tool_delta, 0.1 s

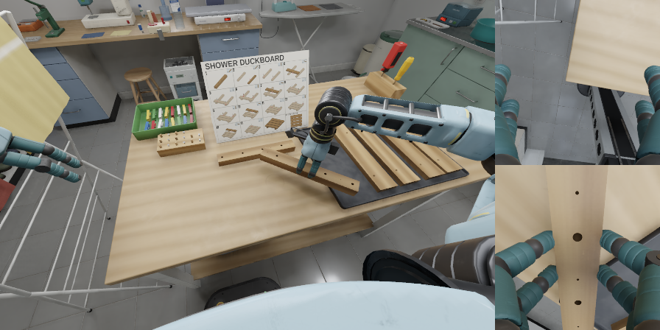R 189 459 341, 1 100 0, 45 0 89, 33, tips 19 -24 130, 19 25 131, -19 25 131, -19 -25 131. L -393 279 173, 0 100 0, 90 0 44, 112, tips 19 66 131, 19 -66 131, -19 -66 131, -19 66 131. Base. Head -14 53. Camera 552, 0 80 61, 100 0 0

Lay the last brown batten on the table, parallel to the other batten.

R526438509501500459485t500530486i500456473m500457474r500543475 L500500500500500500500 B500500500
